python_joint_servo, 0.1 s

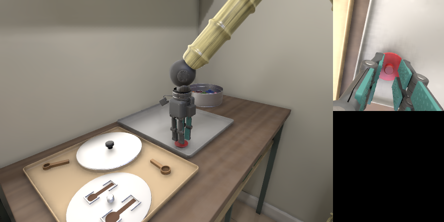R joints 143 -6 16 103 -7 -40 43, 720 -32 45, -1 1 -100, -36 -93 0, 25. Torso joints 478. Base. Camera 547 554 408, 34 -85 -40, -93 -36 -1
arm.servo_j([2.501, -0.106, 0.281, 1.800, -0.119, -0.705, 0.745])
arm.gripper.move(0.025)
torso.move(0.478)
base.move(0.000, 0.000, 0.000)

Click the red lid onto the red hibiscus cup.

arm.servo_j([2.490, -0.109, 0.278, 1.801, -0.119, -0.691, 0.745])
